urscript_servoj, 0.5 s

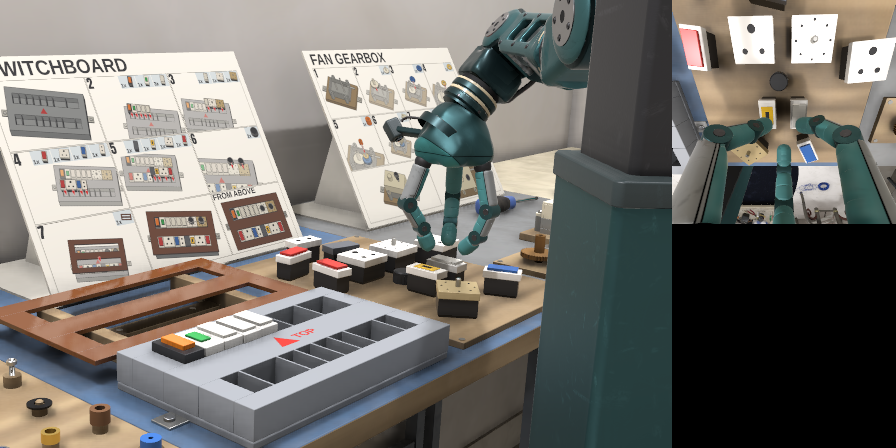R joints -1 5 84 40 -98 80, 389 75 66, -1 1 -100, 24 -97 -1, 33, tips 0 -25 152, 21 12 152, -22 12 153. Torso joints 843. Base. Camera -674 335 340, 97 -11 -23, -11 -99 4
servoj([-0.0131, 0.0925, 1.4735, 0.6935, -1.7184, 1.3986])
rq_move(198)
set_thumb([0.000, -0.025, 0.152])
set_index([0.021, 0.012, 0.152])
set_middle([-0.022, 0.012, 0.153])
set_torso([0.843])
set_base([0.000, 0.000, 0.0000])

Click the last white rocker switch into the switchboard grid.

servoj([0.0270, 0.1410, 1.3831, 0.6736, -1.7128, 1.3309])
set_index([0.022, 0.012, 0.152])
set_middle([-0.021, 0.012, 0.153])
set_base([0.000, 0.000, -0.0001])
